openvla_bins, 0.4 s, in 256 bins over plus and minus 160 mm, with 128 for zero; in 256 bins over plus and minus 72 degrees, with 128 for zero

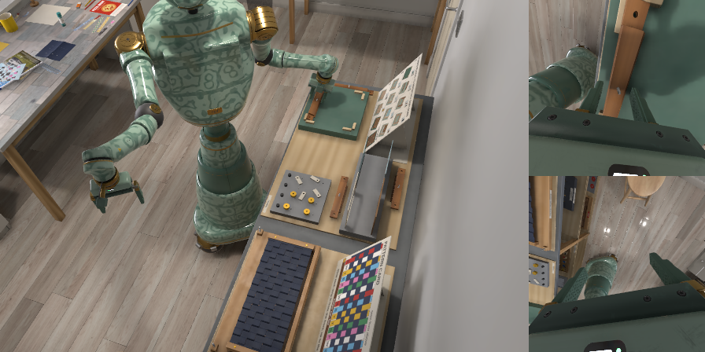R -442 87 1373, 6 61 79, -97 24 -11, 110. L 248 -368 2082, -13 56 82, 94 33 -8, 48. Base. Camera 1510, -6 -62 -79

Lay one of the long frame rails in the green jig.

128 128 128 128 128 128 255 128 134 135 131 122 132 111 128 128 128
